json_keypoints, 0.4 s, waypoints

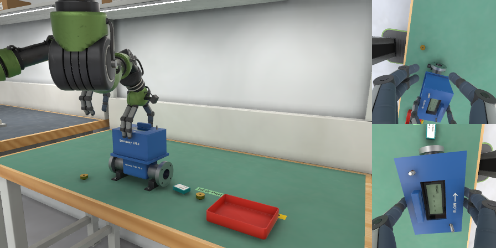R 496 -60 181, 0 1 -100, -99 12 0, 100, tips 0 -57 146, 12 59 147, -12 59 147. L 475 104 246, 0 0 -100, 100 5 0, 58, tips 0 38 145, 12 -37 147, -12 -37 147. Base. Camera -292 -606 404, 89 42 -21, 42 -91 0
{"right": {"points": [496.1, -60.7, 301.3, 555.4, -67.4, 181.2, 436.6, -52.7, 181.4], "thumb": [0.0, -57.5, 145.5], "index": [11.5, 59.2, 146.7], "middle": [-11.5, 59.3, 146.7]}, "left": {"points": [474.8, 104.7, 366.5, 513.5, 106.2, 246.4, 436.1, 102.5, 246.5], "thumb": [0.0, 38.0, 145.1], "index": [11.5, -36.7, 146.8], "middle": [-11.5, -36.6, 146.7]}, "base": [0.0, 0.0, 0.000]}

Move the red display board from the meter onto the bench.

{"right": {"points": [494.5, -60.3, 312.5, 545.0, -66.6, 192.5, 444.1, -52.9, 192.5], "thumb": [0.0, -40.5, 146.1], "index": [11.5, 44.4, 147.7], "middle": [-11.5, 44.4, 147.8]}, "left": {"points": [474.6, 104.7, 366.6, 513.3, 106.2, 246.6, 435.8, 102.4, 246.6], "thumb": [0.0, 38.3, 145.1], "index": [11.5, -37.0, 146.9], "middle": [-11.5, -36.9, 146.7]}, "base": [0.2, -0.2, 0.000]}
